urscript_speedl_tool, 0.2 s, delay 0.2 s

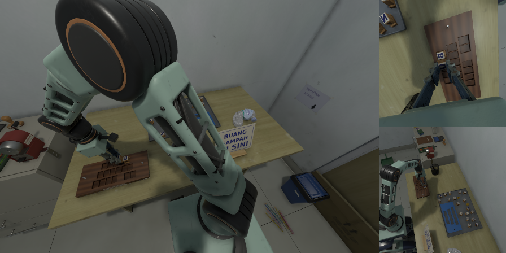R -333 527 270, 7 99 9, 29 6 -95, 21. Base. Camera 603, 0 76 65, 100 0 0

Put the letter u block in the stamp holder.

speedl(in_tool([-0.008, 0.007, 0.019, 0.00, 0.00, 0.00]), a=5)
rq_move(255)
set_base([0.000, 0.000, 0.00])
